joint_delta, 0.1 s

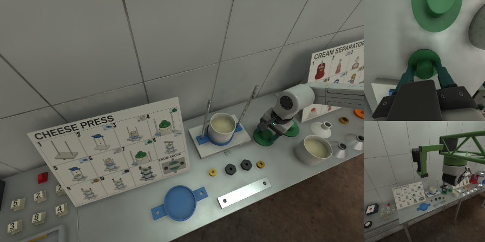R joints 73 79 -128 73 -91 50 -105, 715 -291 28, 0 0 -100, -95 -33 0, 58. Torso joints 606. Base. Camera 508 169 665, 52 -20 -83, -36 -93 0

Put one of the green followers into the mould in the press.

R501499500498501500498460 B500500500
